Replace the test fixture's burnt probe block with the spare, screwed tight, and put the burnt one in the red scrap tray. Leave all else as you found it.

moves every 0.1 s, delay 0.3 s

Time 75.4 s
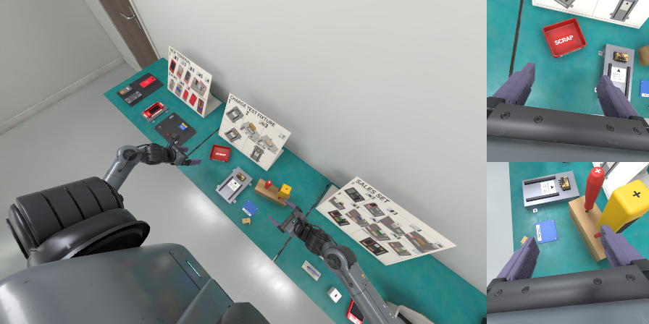C567 R536695271454566559573491568094e591615166 L433691338546581536571491430094e374630243

hold
R502498496498500498500 L505501492500501500500
R504495489494500495500 L512503480501503500500
R506492482490500492500 L519506467501505500500
R508490477487500490500 L524507460502507500500e510499468
R509489476486500489500 L526507456502508501500e513498464
R510488474485499489500 L528508455502507500500
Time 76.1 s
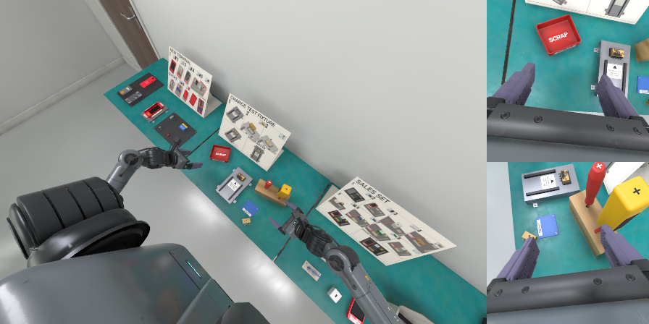C567 R537693266459574553572491569094e593612166 L438692330548581535568491427094e375629237

R509488474485499489500 L527508455502507500500
R509488475486500488500 L527507455502508500500
R509487475486500488500 L526507455502508500500e517491465
R510486474485500488500 L526508455501507500500e515489467
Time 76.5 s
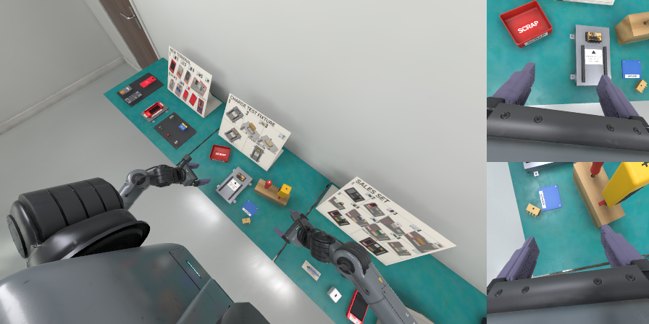C567 R541688255472590535571495571094e597605169 L450696310551580532559494420094e381627221

R509487476486500489500e504486529 L527507459502507500500e483480494
R507489479487499491500e503483530 L524506463502507500500e447474532
R506490483489500492500e502483529 L520506464501506500500e438478561
R505492486491500493500e501486524 L520506463501505500500e452488576
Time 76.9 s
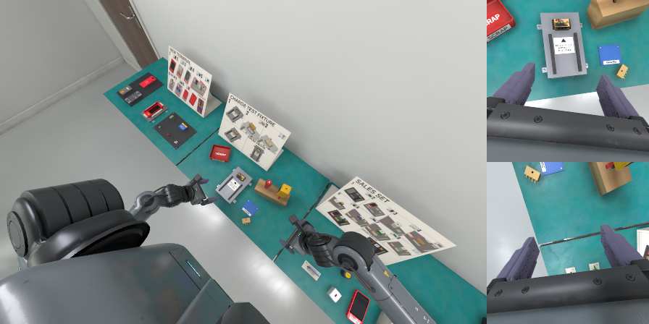C568 R546682244489598515570497571094e599599178 L462699290554579528550497413094e382621210

R505494489493500495500e500489519 L521505463501505500500e473499581
R503496493495500497500e500493512 L517505469501505501500e490507572
R501499497 L512505476501504501500e502510556
L507503485e505508534
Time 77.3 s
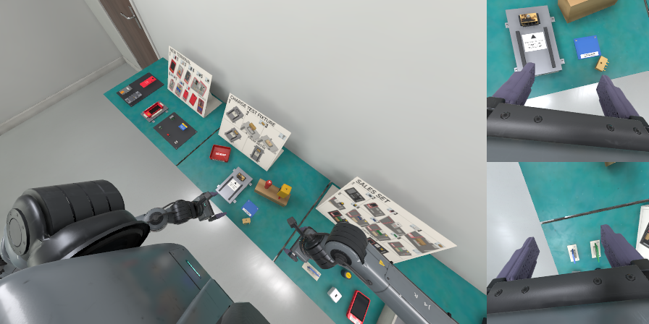C567 R548679237499600502570500572094e600593187 L471701274557579525542499409094e362616241

L503501494500501500500
hold
hold
L500500500
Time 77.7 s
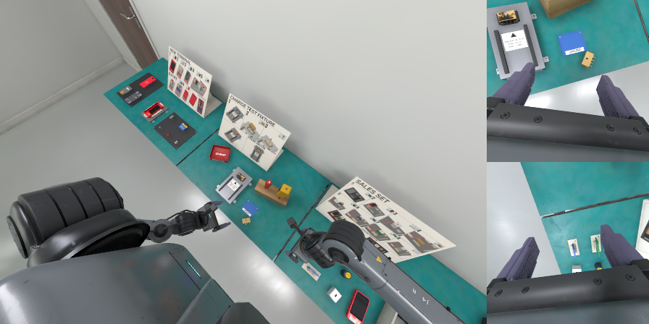C567 R548678236500600500570501572094e600593189 L474703267557579524538500408094e363619257

B504502505
B515506517
B529512531
B541517544
B548521552
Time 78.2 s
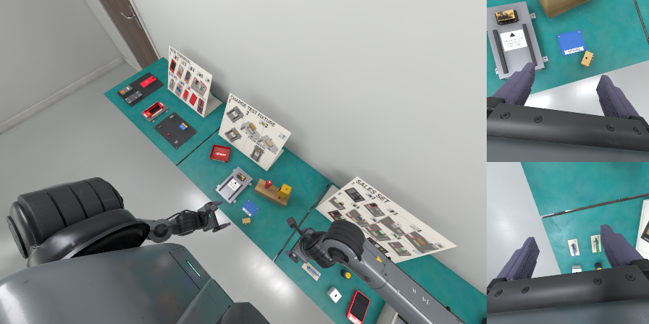C568 R548678236499600500570501572094e601592192 L474703266557579523538500407094e363619257

B550522554
B546520550
B538516542
B526511529
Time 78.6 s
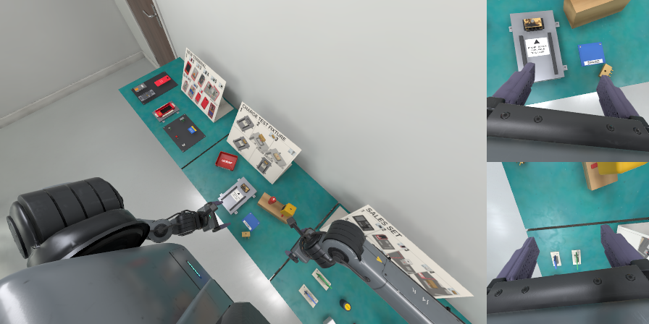C567 R548678236500600500570500572094e601593194 L474703267557579523538500407094e363619258

B512505514
hold
hold
hold
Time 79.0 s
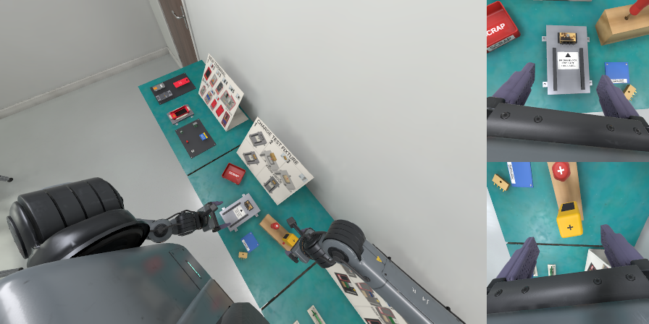C567 R548678237500600500570500572094e600593189 L475703268557579523538500407094e363619257

hold
hold
hold
R500512499500500500493e500500501
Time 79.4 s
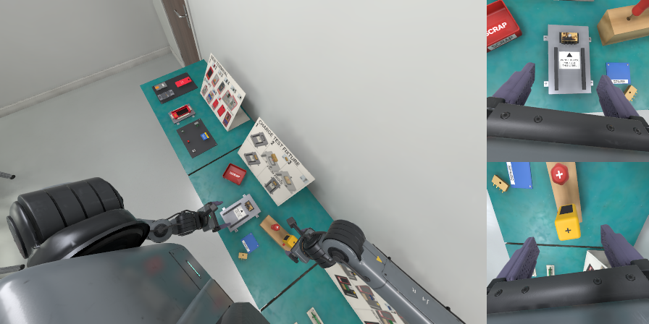C567 R548678236500600500570501572094e600593189 L474703267557579523538500407094e363619257

R500524499500500500485e499500504
R500532499e498501506
R501536499501499500480e497506503
R501535500
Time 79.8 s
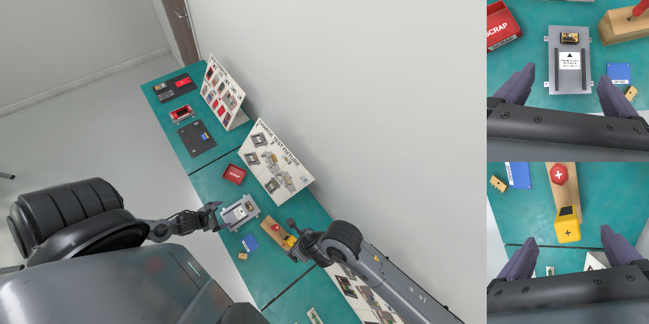C567 R548684236500600500570501572094e600593190 L474703267557579523538500407094e363619257

R500531499501500500497
R500526500
R500521500500500500460
R500511500500500500460
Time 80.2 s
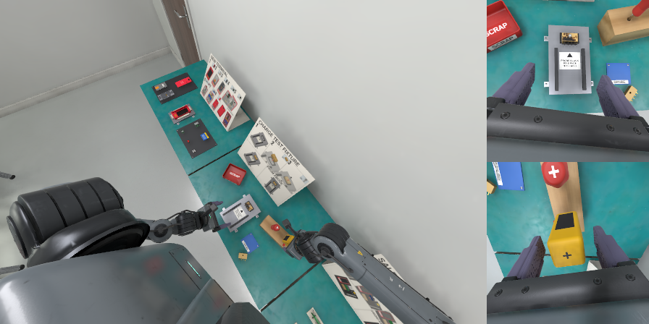C567 R548699236500600500569500572071e598597191 L474703267557579523538500407094e363619257

R500503500500500500460
R500500499500500500460
R500498499500500500490
R500488499500500500490
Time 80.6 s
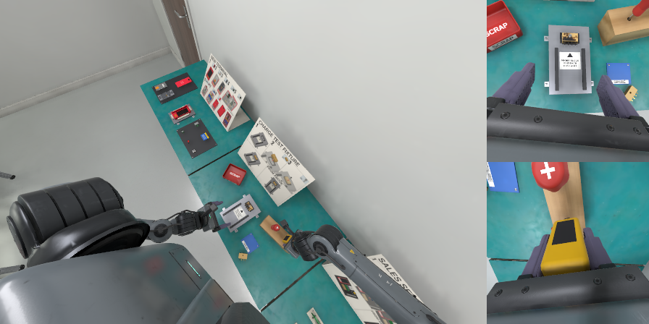C567 R548705236500600500569500572047e597600191 L474703267557579523538500407094e363619257

R500475500500500500490
R500461500
R500451502500501500500e508472505
R499451509500507500500e507461517
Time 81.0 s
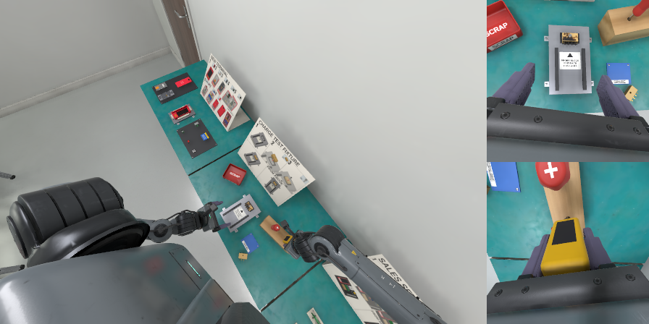C567 R548699236500600501569500572046e598598190 L474703267557579523538500407094e363619257

R497456518499514500500e502457529
R494468530499523500500e494463538
R492481538500530500500e487476540
R490486541500532500500e485481538
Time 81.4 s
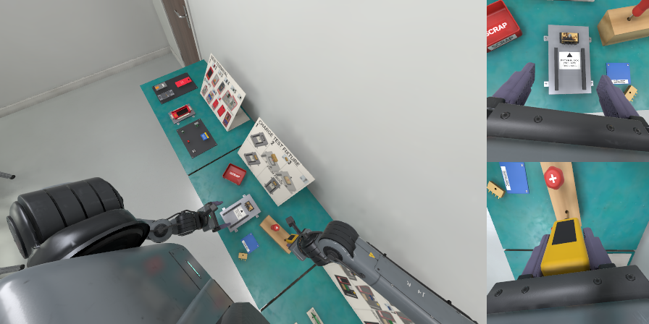C567 R548679240500600501577500564046e601583197 L474703267557579523538500407094e363619257

R489488540500532500500e483483536 L501500500
R486492536500532500500e483494530 L505499502501500496500
R482497532500533500500e481503528 L509498504503500492500e502501507
R478502528500533500500e478500530 L512498505505500489500e504504512
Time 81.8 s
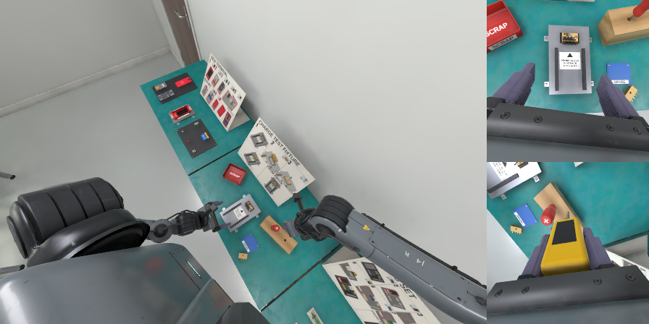C567 R544672257500600500598500522046e594573214 L475702267557579523538500407094e363619257

R475507524500532500500e477504528 L516497507506500487500e505506507
R471511520501532500500e476513525 L517496507506500486500
R467515517501533500500 L517496507506500485500
R465518514500533500500 L517496507506500485500
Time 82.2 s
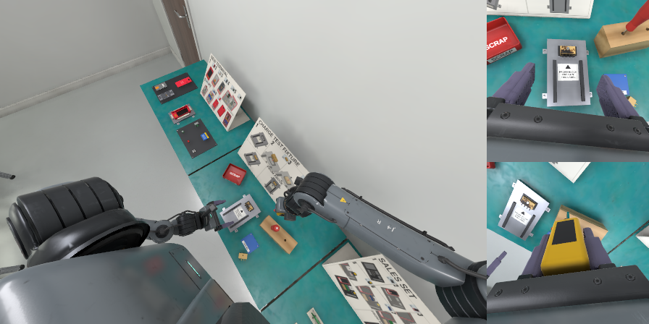C567 R534673269500600499596500472046e585575226 L480702269568567528538500407094e365621260

R463520513500532500500e469514523 L517495507506500486500
R462522510500532500500e466515522 L516496506506500487500
R464522508500530500500e469522515 L514497506505500487500
R471517506500523500500 L511497504504501490500
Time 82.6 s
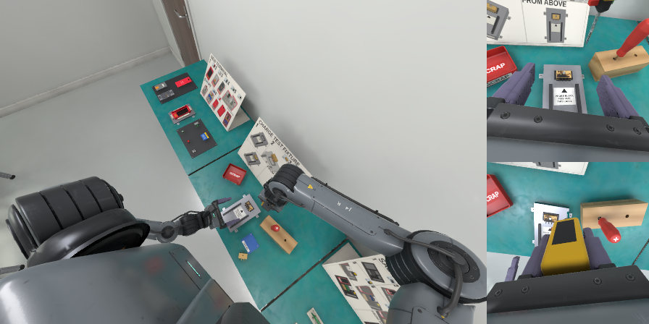C567 R519682276500600500570500429046e573583237 L488699272581547534538500408094e369625258

R480511504501516500500 L507498503503501493500
R490505502501509500500 L504499502
R497501500
hold
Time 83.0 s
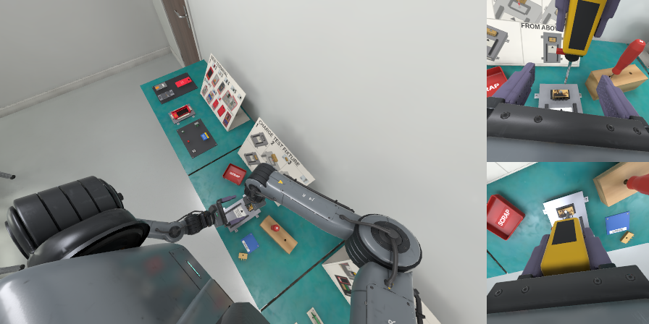C567 R506690279500600500540500408046e561592242 L493699274588532536537500407094e372629257

hold
L515506505
R500500500 L531512510
R502500501 L536511510
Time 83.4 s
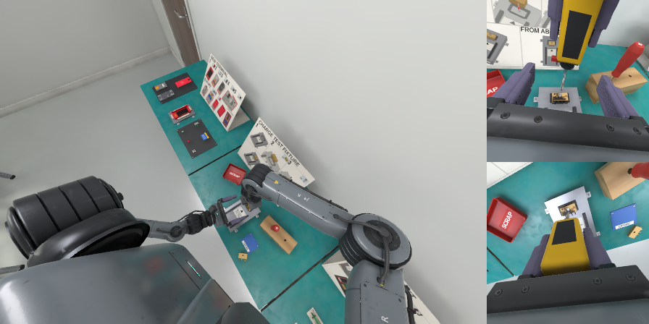C567 R505691279500600500537500407046e561592242 L493698274588531536537500407094e373629257

R501500501 L529509506
L518506499
L511503493
L505501491
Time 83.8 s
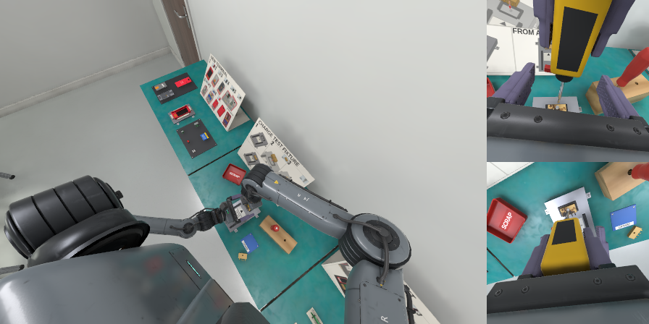C567 R505691279500600500538500407046e560592242 L506703278588531536537500407094e383637256

L503500492
hold
R500499500 L500500500
L495499505500500500500
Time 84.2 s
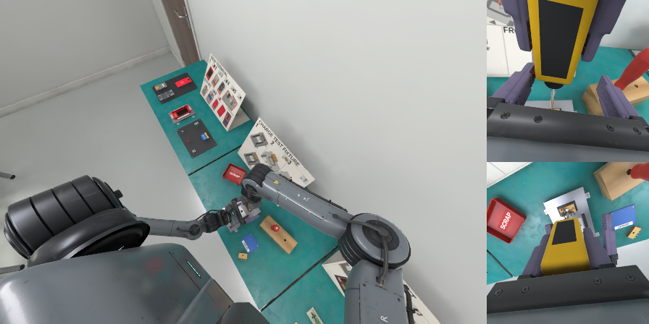C567 R505691279500600500538500407046e560592242 L510704275588531536538500407094e386639254

L489497509
R500503501 L479494505
R500508500 L472491497
R499508499 L469490492
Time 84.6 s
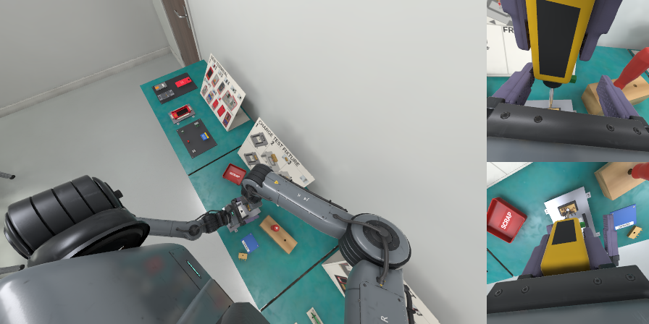C567 R505691279500600500538500407046e561593242 L507703277588531536538500407094e384638256

R500507500 L471491492
R501506501 L483494496
R500506500 L495498499
R501506500
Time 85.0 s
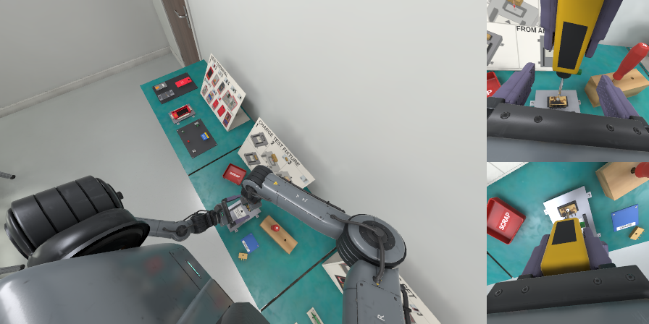C567 R505695279500600500538500407046e560595241 L495699274588532536538500407094e374630257

R500506500
R500506500
R500507499
R500507499
